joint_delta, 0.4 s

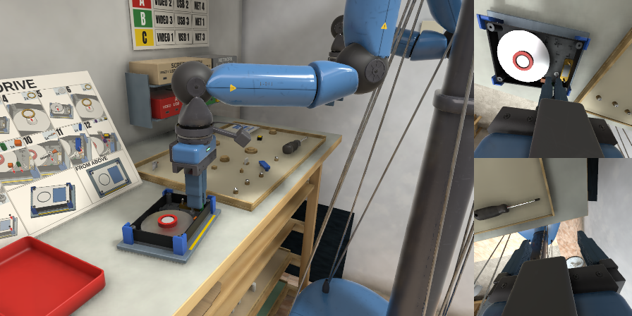R joints 4 -35 137 0 -102 -1, 220 -226 152, 0 0 -100, -6 -100 0, 94. L joints 43 -6 98 0 -92 -31, 314 435 52, 0 0 -100, 22 -98 0, 8. Torso joints 845. Base. Camera -31 899 360, 45 -82 -36, -87 -49 2

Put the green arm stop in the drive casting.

L500501493500506500492 B500500500
